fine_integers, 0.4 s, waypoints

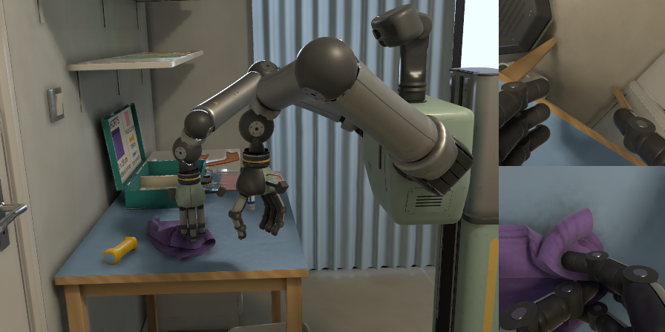R 602 -94 838, -1 -2 -100, -16 99 -2, 0, tips 0 4 139, 23 -7 141, 0 18 150, -23 -8 140. L 432 129 932, 3 0 -100, 82 57 3, 54, tips 0 37 145, 23 -35 147, 0 -35 147, -23 -35 147. Base. Camera 439 1238 1352, 0 -97 -24, -100 0 -3
60169,-9441,83840,2450,-31241,370,0,0,432,13917,2303,-653,14067,0,1790,14972,-2303,-799,13990,43239,12877,93201,14475,27563,230,5410,0,3669,14525,2303,-3497,14694,0,-3512,14666,-2303,-3516,14696,0,0,0

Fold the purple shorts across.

60002,-8851,81830,2467,-31297,95,9,0,2124,12711,2303,-906,13959,0,-1113,13765,-2303,-996,13891,43229,12878,93209,14473,27561,225,5339,0,3625,14521,2303,-3462,14690,0,-3539,14658,-2303,-3480,14692,5,-1,1
